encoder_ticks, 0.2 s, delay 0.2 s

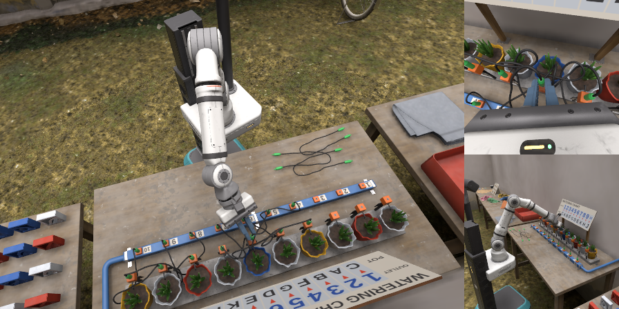R joints 29 21 105 56 26 -77, 651 -241 175, 70 2 -72, 3 -100 0, 11. Torso joints 407. Base. Camera 802 -364 969, -45 26 -85, 56 83 -5
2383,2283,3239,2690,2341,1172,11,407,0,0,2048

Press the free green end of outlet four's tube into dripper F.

2385,2292,3246,2730,2335,1131,0,407,0,0,2048
